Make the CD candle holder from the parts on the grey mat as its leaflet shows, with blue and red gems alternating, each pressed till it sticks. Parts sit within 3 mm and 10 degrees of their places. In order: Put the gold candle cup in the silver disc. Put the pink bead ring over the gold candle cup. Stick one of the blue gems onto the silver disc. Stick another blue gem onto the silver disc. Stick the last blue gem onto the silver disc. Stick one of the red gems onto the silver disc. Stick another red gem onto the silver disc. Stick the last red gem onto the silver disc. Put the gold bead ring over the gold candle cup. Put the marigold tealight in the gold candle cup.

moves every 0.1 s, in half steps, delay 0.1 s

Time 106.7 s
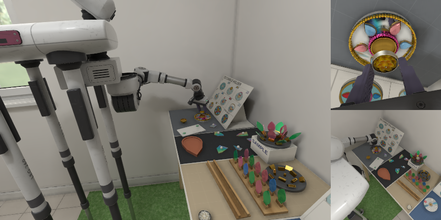C522 R561626525525594525429500571040e459547507

R498506501
R498516501
R500526500
R500530500501500502500
R500530500
R499524498e501520502
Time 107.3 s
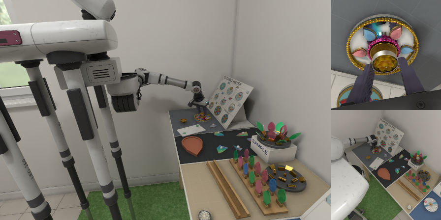C522 R561631525524594525429499571040e460550507

R500516497
R500510500
hold
hold
R500502500500500500512
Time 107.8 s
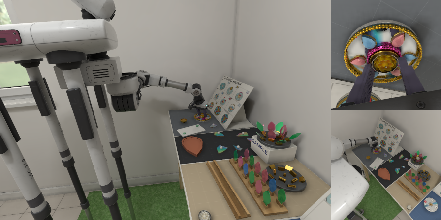C522 R561634525524594525429499571040e460552507

hold
hold
hold
hold
hold
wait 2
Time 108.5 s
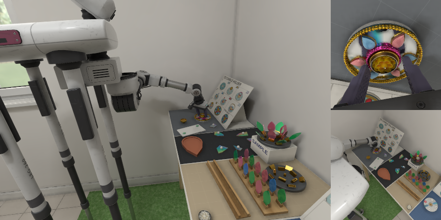C522 R561634525524594525429499571052e460553507

R500496500
R499488498
R491476492
R481462482
R472442473
R469426468500500500518
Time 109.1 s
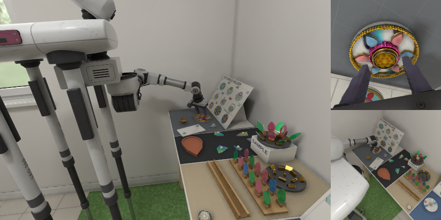C522 R558627522524594526429499571052e456547507

R469416468
R470418470500500500500
R472432473
R475448474
R480468480
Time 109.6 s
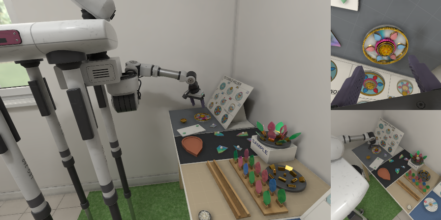C522 R550609514524593526429499571070e448535505

R486484485
R492496493
R498500497
hold
hold
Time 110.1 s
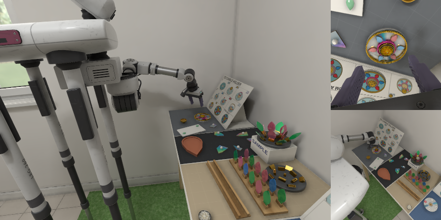C522 R548607512524594526429499571070e446533504

hold
hold
hold
hold
hold
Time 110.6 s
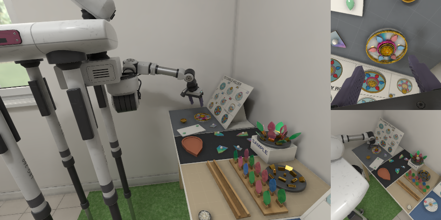C522 R548607512524594525429499571070e446534504

hold
hold
hold
hold
hold
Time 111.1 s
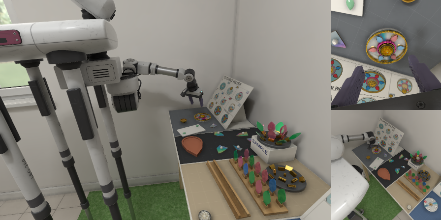C522 R548607512524594525429499571070e446534504

done
